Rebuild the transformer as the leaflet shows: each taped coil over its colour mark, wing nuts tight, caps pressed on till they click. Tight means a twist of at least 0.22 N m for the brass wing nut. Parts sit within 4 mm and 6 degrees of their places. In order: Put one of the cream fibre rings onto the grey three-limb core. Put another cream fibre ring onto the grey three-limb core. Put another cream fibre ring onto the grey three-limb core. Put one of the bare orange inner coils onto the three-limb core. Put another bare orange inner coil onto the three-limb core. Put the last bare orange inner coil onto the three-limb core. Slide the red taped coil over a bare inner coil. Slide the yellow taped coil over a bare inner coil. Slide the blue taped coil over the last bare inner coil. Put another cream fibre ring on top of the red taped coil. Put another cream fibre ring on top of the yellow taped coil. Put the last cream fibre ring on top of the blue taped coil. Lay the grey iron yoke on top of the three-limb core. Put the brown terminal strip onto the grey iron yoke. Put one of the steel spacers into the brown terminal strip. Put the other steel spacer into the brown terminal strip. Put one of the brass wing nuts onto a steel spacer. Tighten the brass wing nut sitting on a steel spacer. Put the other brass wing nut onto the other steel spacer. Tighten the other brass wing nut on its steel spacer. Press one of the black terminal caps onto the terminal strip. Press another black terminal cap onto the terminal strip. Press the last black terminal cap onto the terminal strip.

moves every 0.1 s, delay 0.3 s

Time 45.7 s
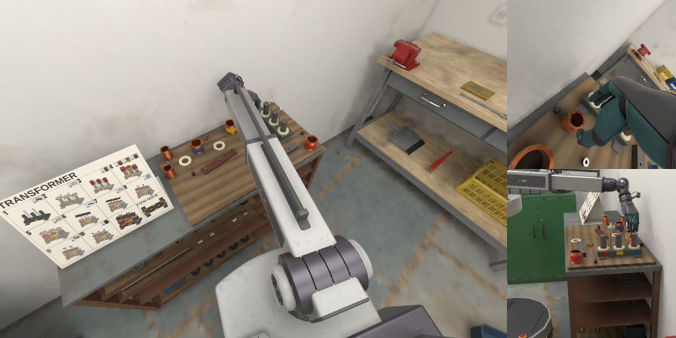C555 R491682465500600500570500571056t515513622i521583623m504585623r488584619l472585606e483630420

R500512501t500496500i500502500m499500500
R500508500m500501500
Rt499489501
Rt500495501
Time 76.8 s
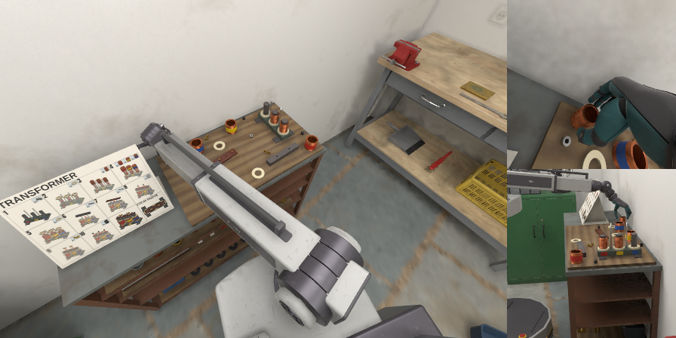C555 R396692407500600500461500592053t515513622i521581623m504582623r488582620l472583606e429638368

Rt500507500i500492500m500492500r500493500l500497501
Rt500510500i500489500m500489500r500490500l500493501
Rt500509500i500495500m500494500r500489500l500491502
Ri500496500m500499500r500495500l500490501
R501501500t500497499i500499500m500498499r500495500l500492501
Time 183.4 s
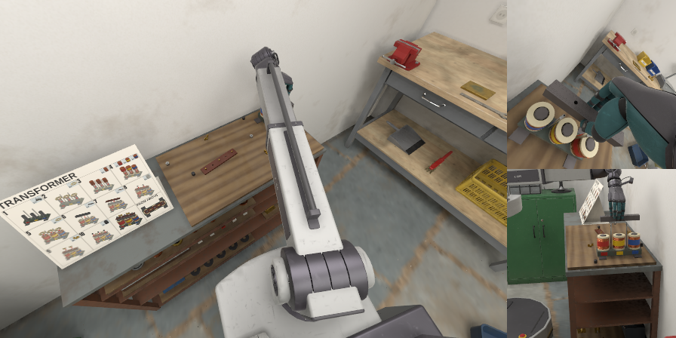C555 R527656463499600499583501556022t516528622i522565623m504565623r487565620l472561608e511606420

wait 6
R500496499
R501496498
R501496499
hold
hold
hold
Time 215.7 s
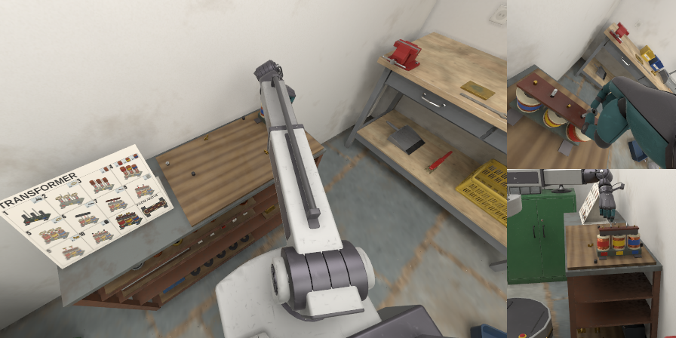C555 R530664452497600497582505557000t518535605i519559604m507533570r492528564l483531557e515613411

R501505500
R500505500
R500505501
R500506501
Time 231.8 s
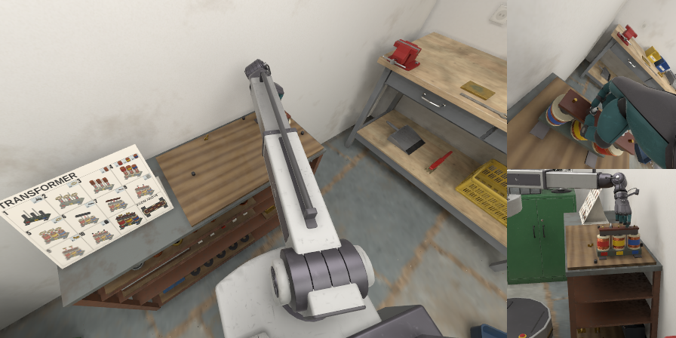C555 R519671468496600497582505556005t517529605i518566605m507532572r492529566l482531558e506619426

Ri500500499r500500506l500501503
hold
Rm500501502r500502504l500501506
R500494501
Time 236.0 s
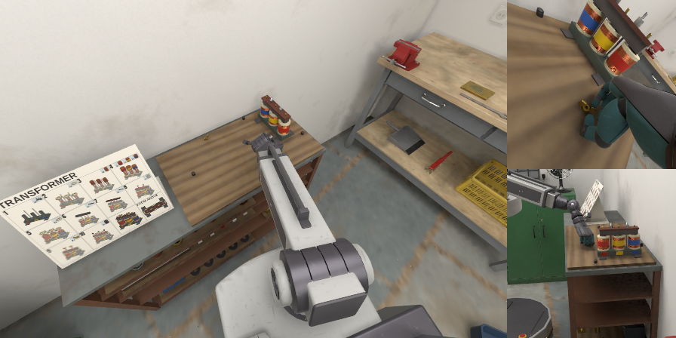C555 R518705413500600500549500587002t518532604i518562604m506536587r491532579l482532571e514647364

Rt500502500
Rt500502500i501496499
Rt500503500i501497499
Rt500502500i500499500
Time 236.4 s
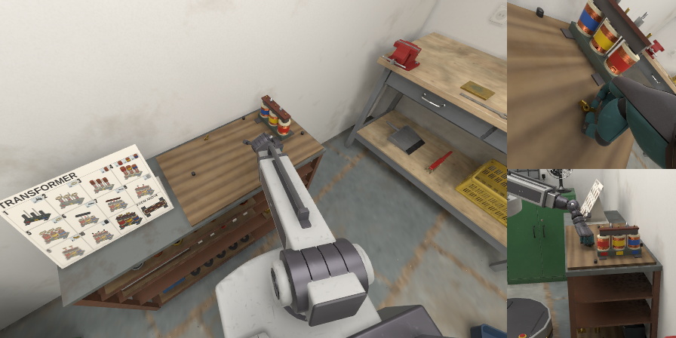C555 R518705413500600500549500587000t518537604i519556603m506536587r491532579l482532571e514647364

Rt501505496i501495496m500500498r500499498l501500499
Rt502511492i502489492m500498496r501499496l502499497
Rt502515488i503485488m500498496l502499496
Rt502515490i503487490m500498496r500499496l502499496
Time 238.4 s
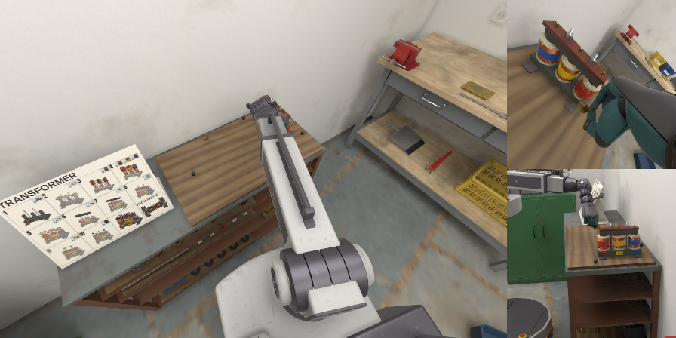C555 R524673430496600498577504564000t517540603i520552602m507532571r492528565l483531557e513618390

R509491524500517501500
R505500513500512500500
R502505505500507500500
R500505501
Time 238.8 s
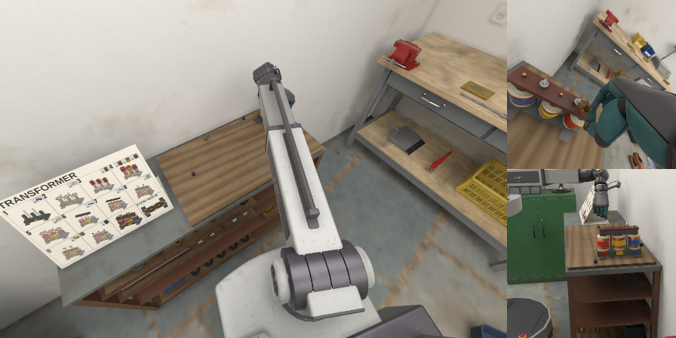C555 R530661447494600499592506539000t517540603i520552602m507533570r492528564l483531556e514610411

R500502501500501500500
hold
hold
R500500500
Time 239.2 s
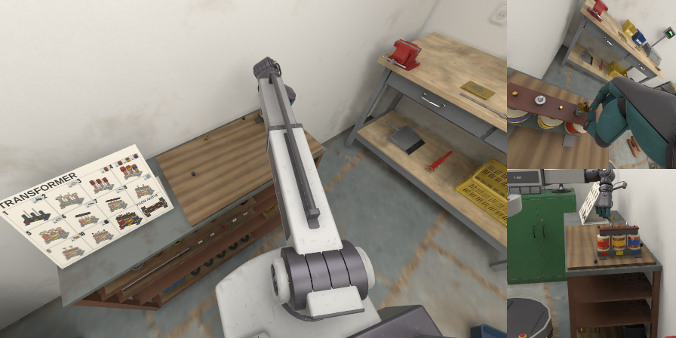C555 R531663449494600499595506530000t517540603i520552602m507533570r492528564l483531556e513611414

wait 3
R501502501
R502504501501500499500
R501506500
R500506500t503517488
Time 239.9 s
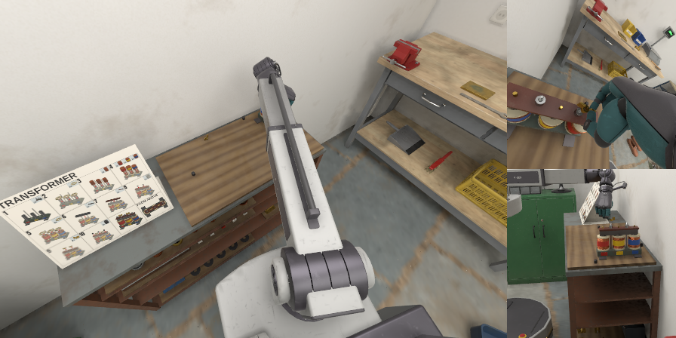C555 R531663449494600499595506530000t517540603i520552602m507533570r492528564l483531556e513611414

R500505501
R501505501
R500506501
R500505501
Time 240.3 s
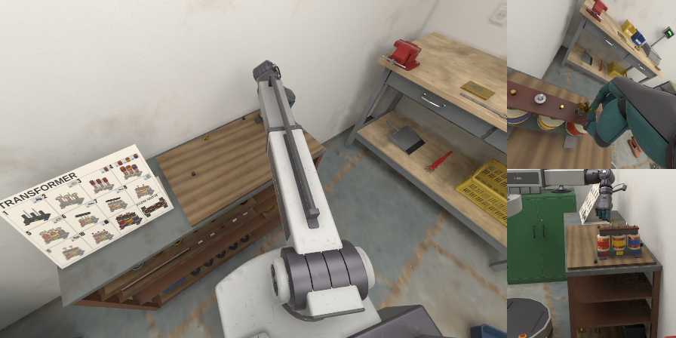C555 R531665449495600500595505530000t517540603i520552602m507533570r492528564l483531556e513614413

R500503501
hold
hold
Rt502509495i502493495
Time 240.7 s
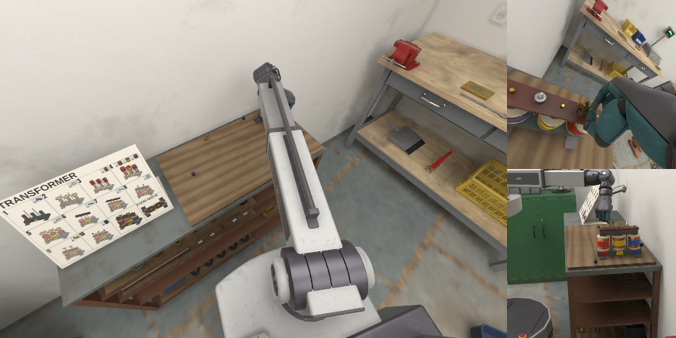C555 R531667449495600500595505530000t517540603i520552602m507533570r492528564l483531556e513615413

R500501501t500500499i500499500r500500501
Rt500499500i500501500r500500501
R500500500t500499500r500500499
R500498500t500499500i500501500r500500499
R500496501t500498501i500501500
R500495501t500495500i500504501m500500501r500500501
R500495500t499493498i499511502m500502505r499501505l500501505
R500496500t500491499i498513502m500502510r499501505l500499507
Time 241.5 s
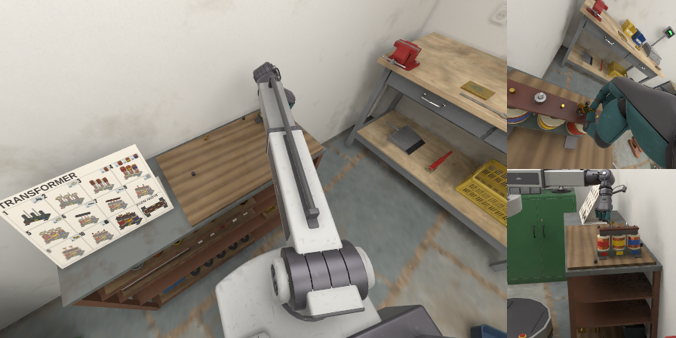C555 R531666449495600500595505530000t517538604i520555603m507533570r492528564l483531556e513614413

R500496501t499488501i498512501r499503507l499501507
R500496501t499489503i498510500m500502508r500502507l500500504
R500496500t499490503i499510500m500501504r500501507l500501503
R499496500t499489506i498511502m500501503l500501507
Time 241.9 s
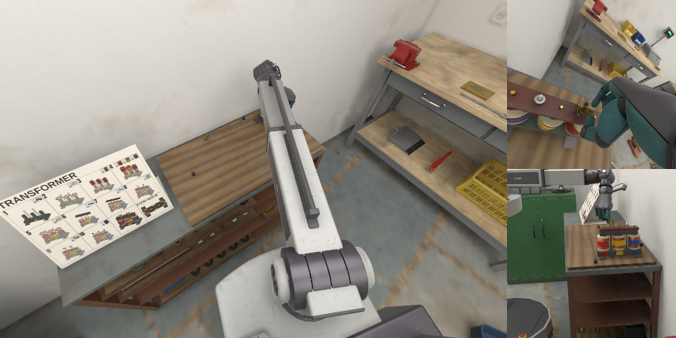C555 R531664449495600500595505530008t517527603i518567605m507534578r492530570l482530562e513613413

R498497500500499499500t499487511i498508507m500501505r500500503
R497498499501497497500t499488513i498511512l500501505
R496498499502495494500t499491511i499510514
R496498499503494493500t500495506
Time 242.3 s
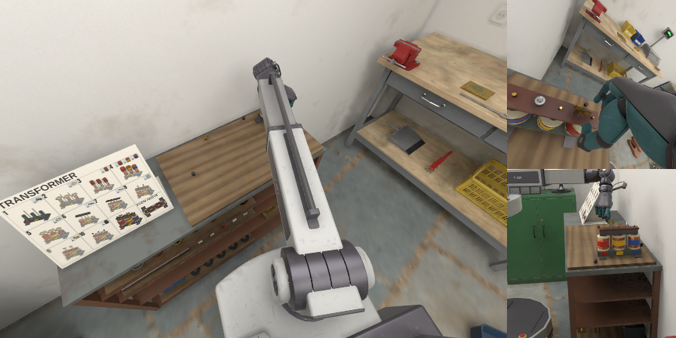C555 R531662449495600500595504530029t516513611i516580608m507536584r492531577l482532569e513611413

R496499499503493493500t502498503
R495500499503494493500t500501500
R495500499503494493500t500501499
R495499499503494493500
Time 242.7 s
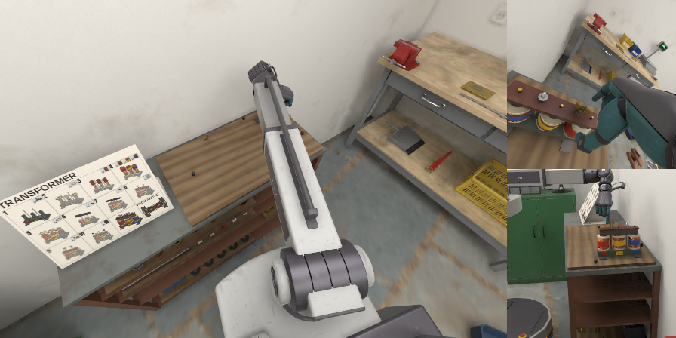C555 R529662449505600504592494539044t515504622i515590622m507536587r492531578l482532570e508613408

R495500498503494493500
R495500498503494493500
R496501498503494493500
R496502499503494493500
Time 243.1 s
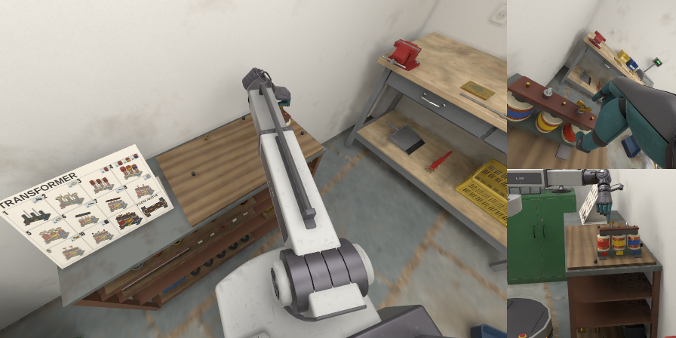C555 R527661448515598510587482547043t515505621i515590622m507536587r492531578l482532570e504616403

R496502499502494494500
R497506499
R499510500501499499500
R500511501
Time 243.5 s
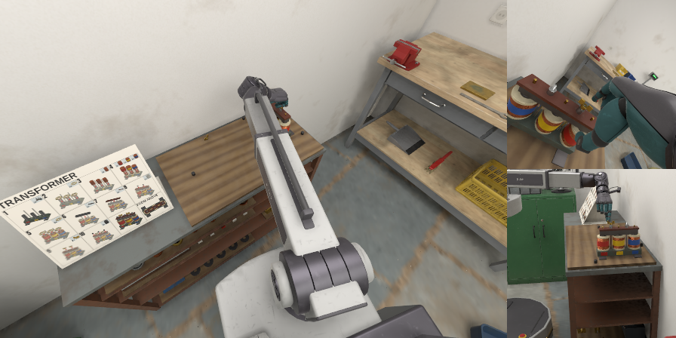C555 R526662447524596516580472554043t515505621i515590622m507536587r492531578l482532570e501620398

R500509501
R500506501
hold
hold
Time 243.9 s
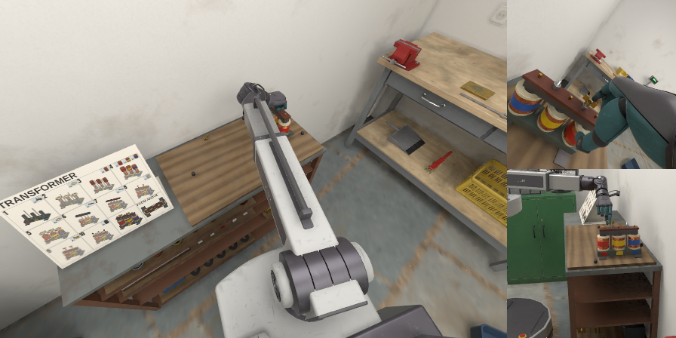C555 R525666447524595517579470554043t515505621i515590622m507536587r492531578l482532570e501624397

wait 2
R499500494
R496500488
R492500489
R488500492i500497500
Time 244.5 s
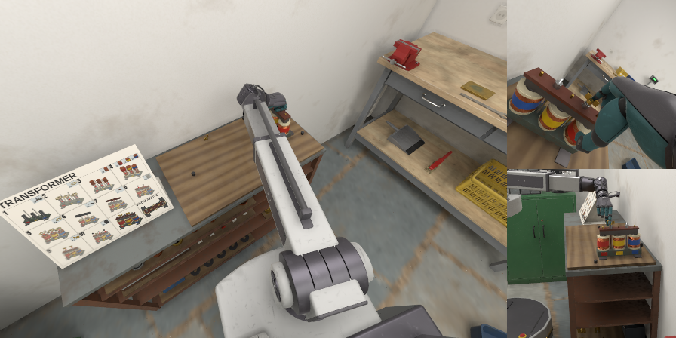C555 R525666447524596517579470554043t515505621i515590622m507536587r492531578l482532570e501625396

R486501497
R486501503i501494500
R487500508499500500500
R490500512i502495500
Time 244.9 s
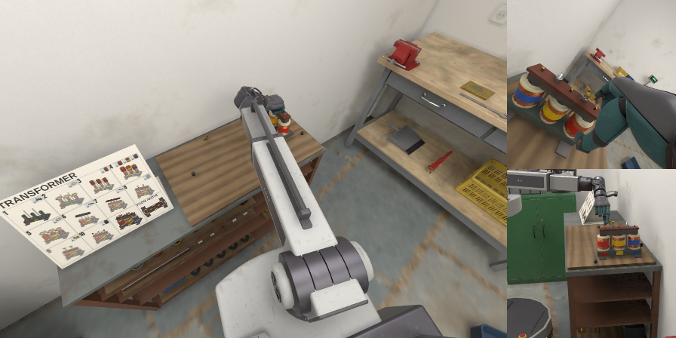C555 R522666442524595517579470554045t515505621i514594621m507536587r492531578l482532570e497625393

R496501514
R502501515i502500501
R507500514
R511500511i500505500
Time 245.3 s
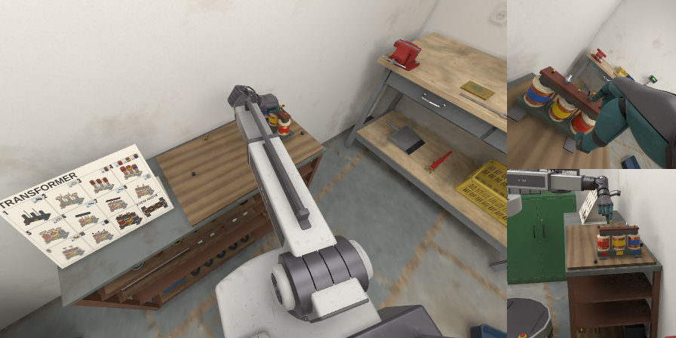C555 R517666446525596516579471554041t515505621i515587621m507536587r492531578l482532570e493624397

R514501506i500507500
R516501501i499508499
R516500496i498508499
R513500492i498508499
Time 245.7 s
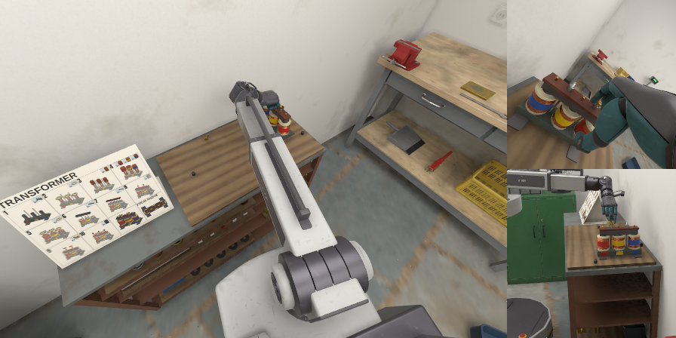C555 R520666451524596516579471554040t515505621i517584622m507536587r492531578l482532570e496624401

R508500488i498507499
R504500486
R499500486i497501499
R493500487i497498500
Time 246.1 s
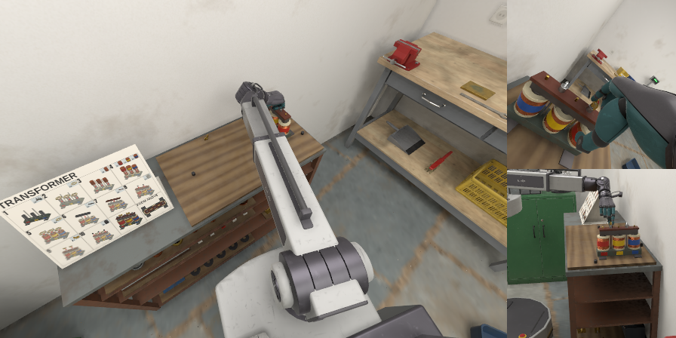C555 R525667449524596516579471554043t515505621i517591622m507536587r492531578l482532570e500624398

R489500491i498495500
R486501496i499493501
R486501502t499500500i500491501
R487501507i501491502
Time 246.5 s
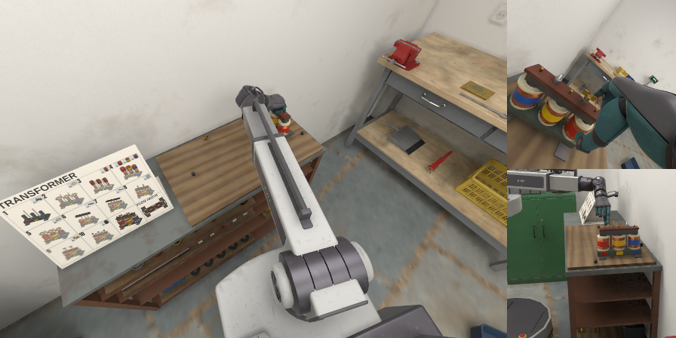C555 R523666443524596517579471554047t515505621i514598620m507536587r492531578l482532570e498624393

R490500511t499500500i502491502
R495500514t500499500
R500501515t499500500i502496501
R505501514t500499500i503499500
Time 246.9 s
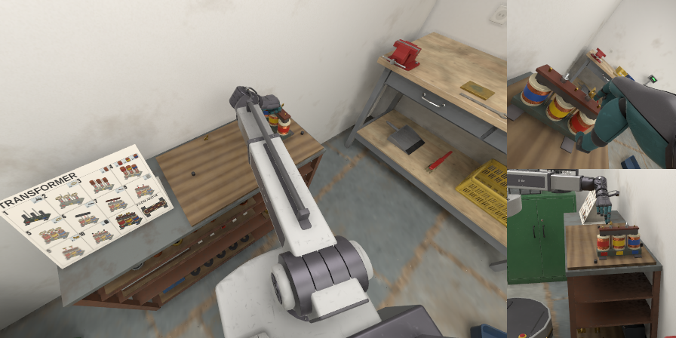C555 R517667444524596516579471554043t515505621i513590621m507536587r492531578l482532570e493625396

R510500511t501500500i503501500
R514500507i502505500
R515501502i501507500
R515501497i500509499
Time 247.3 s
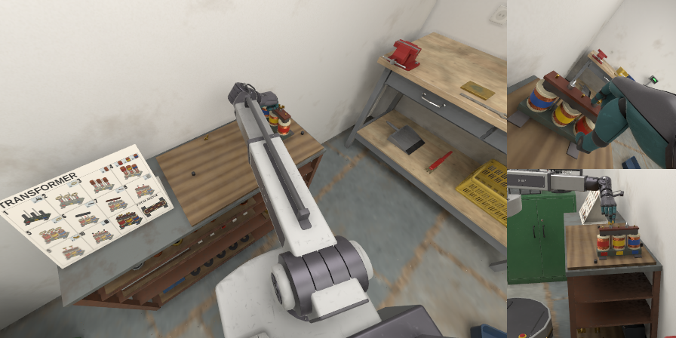C555 R518667450524596516579471554039t514505621i515583622m507536587r492531578l482532570e495625401

R513501492i499509499
R509500489i498509499
R504500486
R500500485i498503499
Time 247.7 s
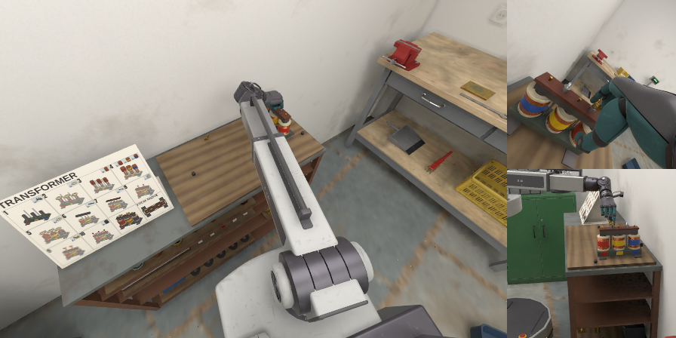C555 R524667450524596516579471554041t515505621i518586622m507536587r492531578l482532570e500625400

R494500487i497499499
R489500490i497495500
R486501496i498493501
R485501501t499500500i499491501
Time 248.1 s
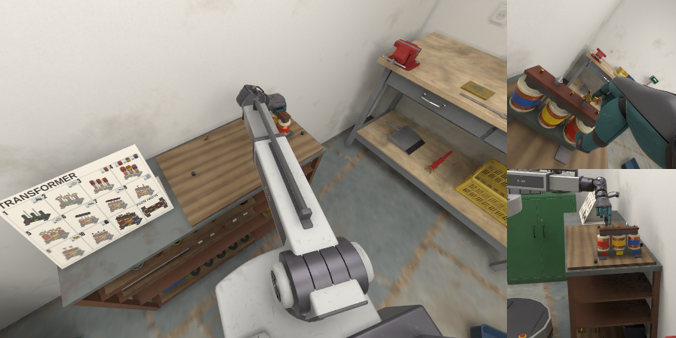C555 R525667444524596516579471554047t515505621i517597620m507536587r492531578l482532570e500625394

R487501506i500490502
R489500511i501491502
R494500514i502493501
R500501515
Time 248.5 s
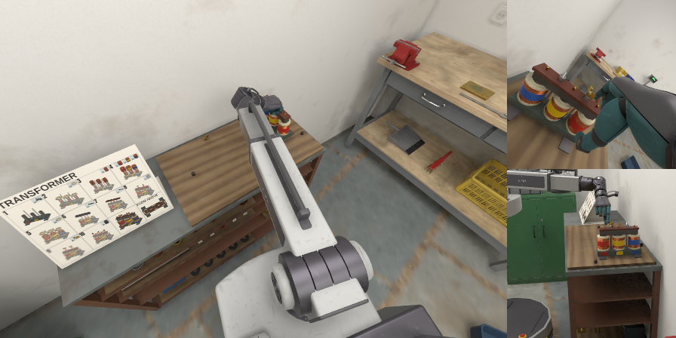C555 R519667443524596516579471554045t515505621i513594620m507536587r492531578l482532570e494625394

R505501514i503499500
R509501512
R513500508t501500500i502505500
R515500503i501506500
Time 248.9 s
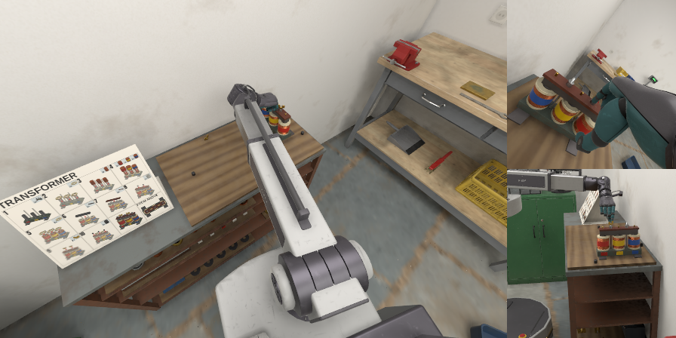C555 R517667448524596516579471554039t514505621i514583621m507536587r492531578l482532570e494625400

R515501498i500508500
R513501493i500510500
R510500489i499509499
R506500486i498506499
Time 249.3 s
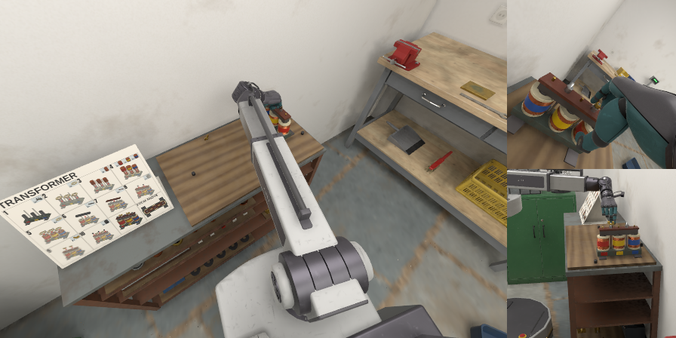C555 R522667451524596516579471554039t515505621i517583622m507536587r492531578l482532570e499625401

R500500485i498503499
R494500486i498499500
R489500490i497496500
R486501495i498494501
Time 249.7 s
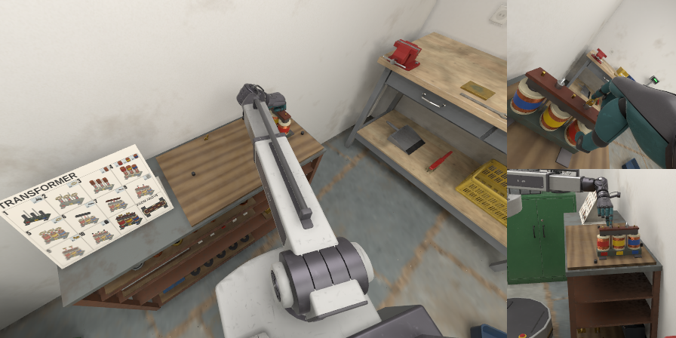C555 R525667446524596516579471554045t515505621i517595621m507536587r492531578l482532570e501625395

R486501500t499499500i498492501
R486501505i500491502
R489501511t499500500i501490501
R493500514i502492501
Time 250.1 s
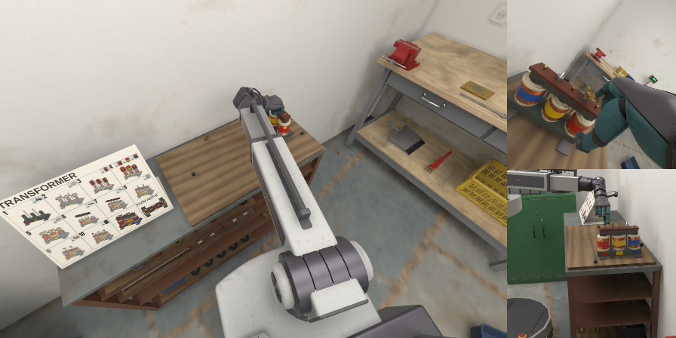C555 R521667442524596516579470554046t515505621i514597620m507536587r492531578l482532570e496625393

R499500515
R504501515t499500500i502499501
R509501512t500499500i503501501
R512500508t501499500i502504500
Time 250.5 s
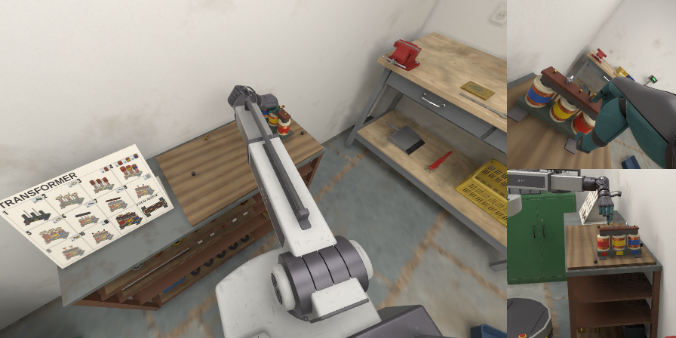C555 R517667447524596516579471554041t514505621i513586621m507536587r492531578l482532570e493625398

R514500503i501506499
R515501499t501500500i501508499
R514501494i500510499
R511501489i499510499
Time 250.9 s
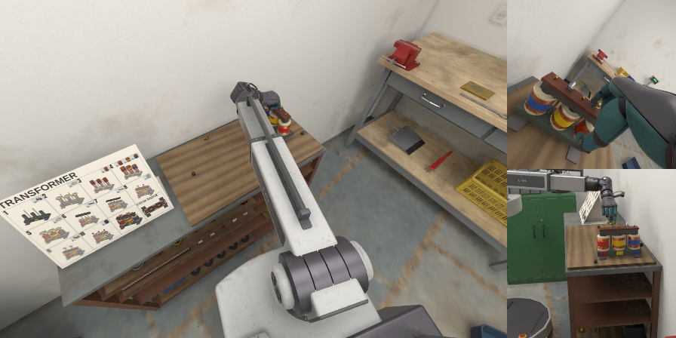C555 R520667451524596516579471554039t515505621i516582622m507536587r492531578l482532570e497625401

R506500486i498508499
R501500485
R494500487
R490500489i497497500
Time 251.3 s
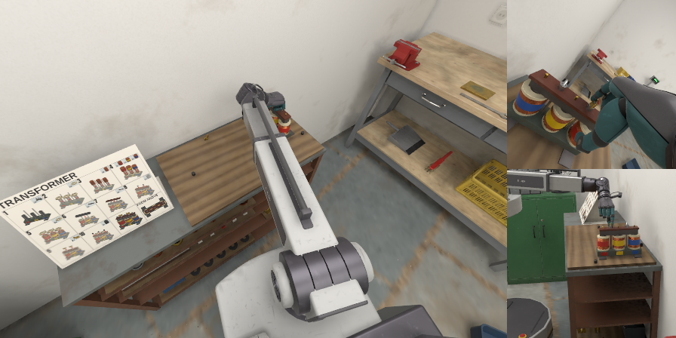C555 R525667447524596516579471554045t515505621i518594621m507536587r492531578l482532570e501625397

R489500493i497493501
R489501497i498491501
R491501500t499500500i500489502
R493501501i501487502
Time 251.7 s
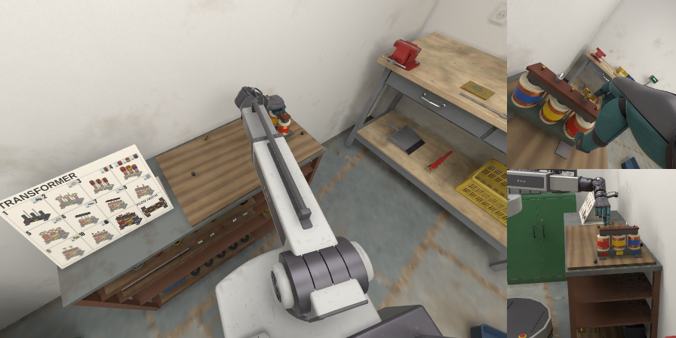C555 R523667443524596517579471554048t515505621i515599619m507536587r492531578l482532570e498625393

R495501501i502486503
Ri502485503
R497501501i503484503
Rt501500500i504485502
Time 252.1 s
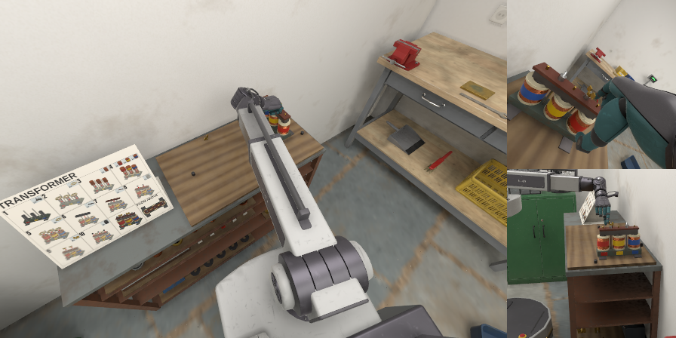C555 R520667442525596516579470554047t515505621i512597619m507536587r492531578l482532570e496625393

R499500502i503497497
R503497501t501504493i502498492
R506493500t500508488i502496487
R505491500499497500500t501511486i502494486
